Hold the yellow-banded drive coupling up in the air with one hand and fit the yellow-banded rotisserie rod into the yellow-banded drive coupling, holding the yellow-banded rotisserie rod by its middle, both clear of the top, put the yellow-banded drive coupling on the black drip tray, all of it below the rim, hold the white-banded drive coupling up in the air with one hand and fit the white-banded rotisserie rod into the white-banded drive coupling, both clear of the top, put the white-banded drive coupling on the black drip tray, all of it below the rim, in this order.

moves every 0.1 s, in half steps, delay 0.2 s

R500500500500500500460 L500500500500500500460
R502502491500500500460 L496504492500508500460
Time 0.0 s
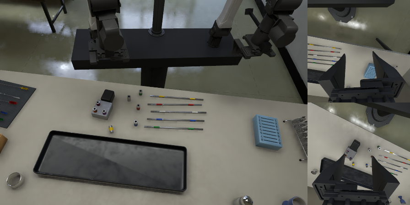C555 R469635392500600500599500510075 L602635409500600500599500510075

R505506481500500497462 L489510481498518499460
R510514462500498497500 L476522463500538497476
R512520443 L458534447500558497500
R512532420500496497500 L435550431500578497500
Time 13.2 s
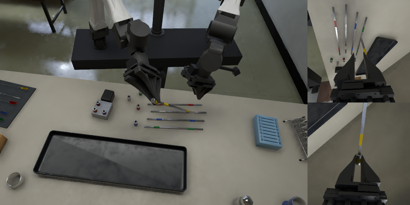C555 R509624332522520405561421498015 L549650359475593473516476404025

R380530403536530480500 L462602529526526464500
R383544413541532476500 L475576526519520472500
R384558421543534475500 L482554519513516480500
R384570434545536472500 L490532510
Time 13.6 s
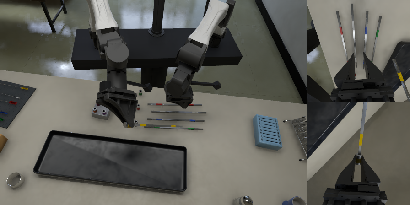C555 R489632316509541409552421469015 L541669363495600492497491400025

R382578446549540470500
R377584459550544468500
R374586472552546467500 L499504502
R375586488550548465500
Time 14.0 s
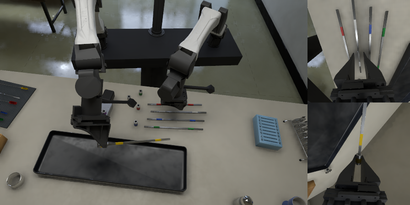C555 R469647306498567425531429436015 L540674365500600496492496400025

R378580501549550467500
R390570510543548471500
R406558516535542474500
R432540515526532480500
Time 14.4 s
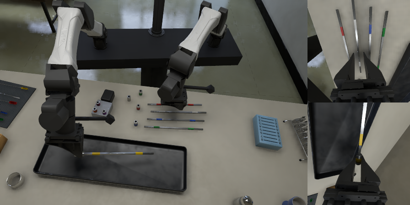C555 R448663306495587452499451413015 L540674365500600496492496400025

R454524510517522485500
R474508500507514491500
hold
R501492493497502495500
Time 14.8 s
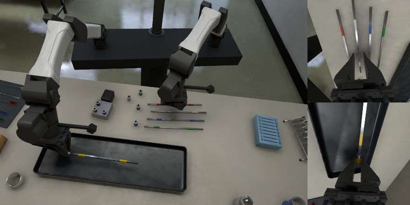C555 R436672310496595468478468408015 L540674365500600496492496400025

hold
hold
R509512492497500500500
R509532492498500503500
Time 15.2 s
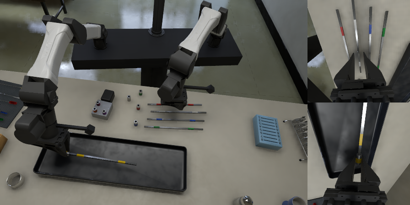C555 R435672310496595469477469408015 L540674365500600496492496400025

R508544493496500505500
R508546493496500505500
R508542493
R508532493
